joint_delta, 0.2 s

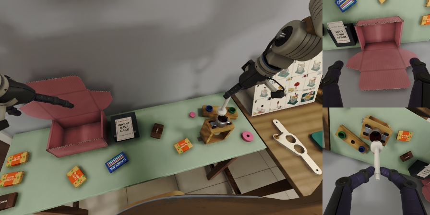R joints 117 65 -110 128 -74 -1 43, 369 -346 303, 29 10 -95, -33 94 -1, 6, tips 0 -9 145, 0 13 146. L joints 118 37 -110 115 -72 0 73, 437 249 333, 34 -3 -94, 7 100 0, 126, tips 0 75 146, 0 -74 147. Torso joints 650. Base. Camera 87 -20 692, 59 -16 -80, -26 -97 0

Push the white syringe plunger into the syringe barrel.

R494537488510500491464494t500518491i500474486 L498499499497501499498500 B500500500
